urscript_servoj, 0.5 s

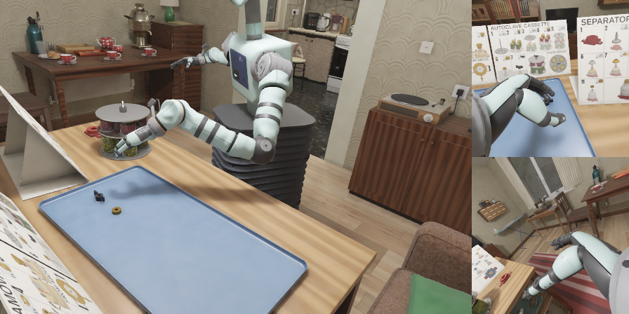R joints -48 28 52 138 109 -39 59, 274 -445 223, 72 63 -29, 63 -77 -11, 81, tips 13 -10 103, 18 89 104, 3 90 105. L joints 28 45 -6 109 49 -79 105, 596 305 135, 43 -49 -76, -75 -66 0, 39, tips 13 -14 104, 18 -65 105, 4 -65 105. Torso joints 194. Base. Camera 617 1276 607, -34 -82 -45, -94 34 8
servoj([-0.8453, 0.4917, 0.9156, 2.4149, 1.8944, -0.6779, 1.0279]) # right
rq_move(0) # right
set_thumb([0.013, -0.010, 0.103]) # right
set_index([0.018, 0.089, 0.104]) # right
set_middle([0.003, 0.090, 0.105]) # right
servoj([0.4852, 0.7815, -0.1031, 1.8996, 0.8577, -1.3755, 1.8309]) # left
rq_move(132) # left
set_thumb([0.013, -0.014, 0.104]) # left
set_index([0.018, -0.065, 0.105]) # left
set_middle([0.004, -0.065, 0.105]) # left
set_torso([0.194])
set_base([0.000, 0.000, 0.0000])

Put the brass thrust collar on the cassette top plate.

servoj([-0.8459, 0.4924, 0.9169, 2.4158, 1.8939, -0.6773, 1.0297]) # right
servoj([0.3947, 0.8073, -0.0320, 1.6556, 0.7351, -1.0998, 1.7423]) # left
rq_move(131) # left
set_thumb([0.013, -0.013, 0.104]) # left
set_index([0.018, -0.066, 0.105]) # left
set_base([0.000, 0.000, 0.0002])
